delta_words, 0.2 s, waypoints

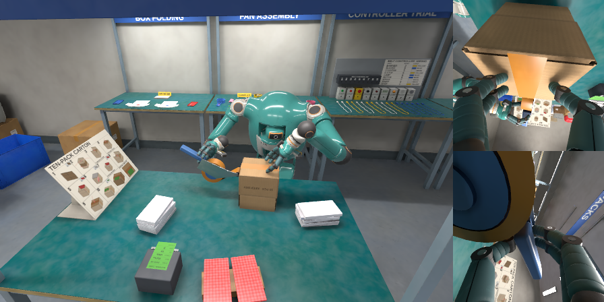R -129 550 982, -43 -7 -90, 30 -95 -7, 16, tips 0 -19 145, 12 13 145, -12 16 146. L 188 559 928, -56 81 18, -19 8 -98, 66, tips 0 42 145, 12 -41 147, -12 -41 147. Base. Camera 765, -1 46 89, 100 1 0

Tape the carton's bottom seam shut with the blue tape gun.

R right 1 up 14 near 1 tipnear 1 ccw 1 tipright 2 close 15t500525489i500488495m500483494 L left 1 down 8 tipnear 1 close 1t500500501i500500501m500500500 B500500500
